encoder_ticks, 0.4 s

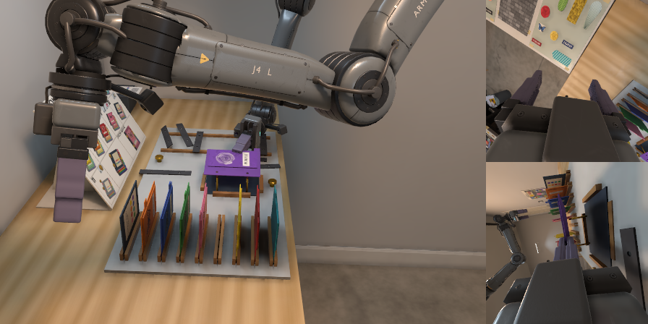R joints -33 32 -25 64 -13 60 85, 160 -244 907, 72 67 -15, -7 -15 -99, 4. L joints 33 9 -11 80 -28 -99 24, 635 266 1177, 25 28 -93, -12 -94 -31, 94. Torso joints 786. Base. Camera 657 779 1496, -39 -78 -48, -90 43 4
1676,2406,1767,2780,1903,2736,3013,4,2424,2149,1924,2953,1733,921,2320,94,786,0,0,2048

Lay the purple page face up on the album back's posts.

1714,2387,1743,2720,1907,2714,2994,0,2424,2149,1925,2953,1733,921,2320,94,786,0,0,2048
